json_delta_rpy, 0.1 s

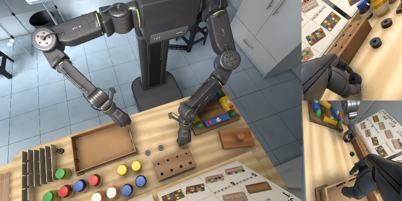R 399 -335 74, 0 0 -100, 78 63 0, 19, tips 13 17 104, 13 62 106, 5 36 62, -8 34 56, -18 33 50. L 569 -89 -27, 0 0 -100, -92 39 0, 13, tips 13 -21 104, 14 -57 105, 6 -37 59, -8 -34 53, -17 -33 48. Base. Camera 695 -289 845, -42 14 -90, 33 94 -1

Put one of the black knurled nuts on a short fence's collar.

{"right": {"grip": 0.23}, "left": {"position": {"x": 0.1, "y": -0.2, "z": 3.0}, "grip": 0.01}}
